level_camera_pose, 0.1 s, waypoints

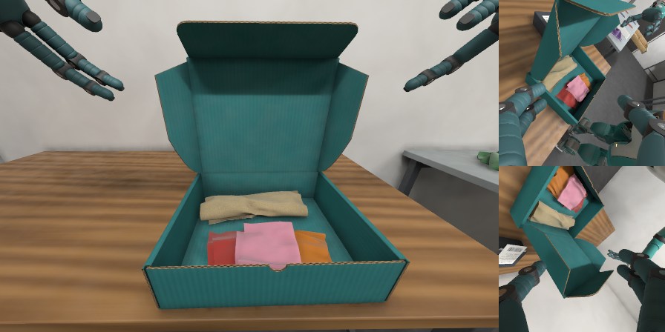R 248 -47 261, -83 55 7, -42 -55 -72, 97, tips 0 -58 145, 12 57 147, -12 56 147. L -189 -38 243, 79 60 14, 51 -52 -68, 97, tips 0 58 145, 12 -56 147, -12 -56 147. Base. Head 0 24. Camera 1073, 0 40 91, 100 0 0
R562488315417555507458445428097t500500500i500500500m500500500 L453490311579560514551448432097t500500500i500500500m500500500 B500500500 E500500

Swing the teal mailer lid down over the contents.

R562486318416554508454438437097 L452488314579560514555442440097 E500499
